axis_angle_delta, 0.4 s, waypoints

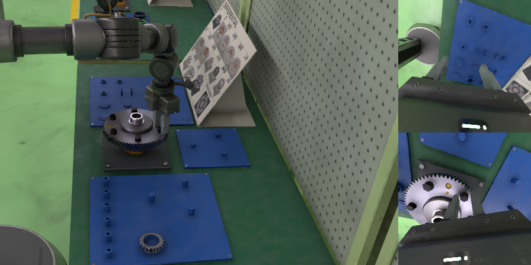R 584 -81 105, 0 0 -100, 50 -86 0, 27. L 431 300 161, 0 0 -100, 100 4 0, 75. Base. Camera 396 -1419 987, 19 81 -55, 98 -17 9

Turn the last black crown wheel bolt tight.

right position: 0.0 0.1 0.0; rotation: 0.00 0.00 1.00 57.8
left position: 0.0 0.0 0.0; rotation: -0.79 -0.61 -0.02 0.3
base: 0.0 0.0 0.0
